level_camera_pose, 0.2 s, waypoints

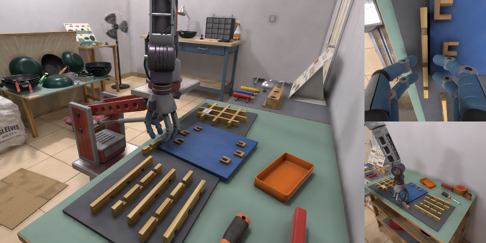R -55 359 644, 0 100 0, 81 0 -59, 27, tips 18 -21 147, 18 21 147, -18 21 147, -18 -21 147. Base. Camera 406, 2 43 90, 100 -4 0
R486590411500600500581500441027t500500500i500500500m500500500r500500500 B500500500

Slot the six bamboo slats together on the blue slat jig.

R486593411500600500581500441017t500505500i500495500m500495500r500505500
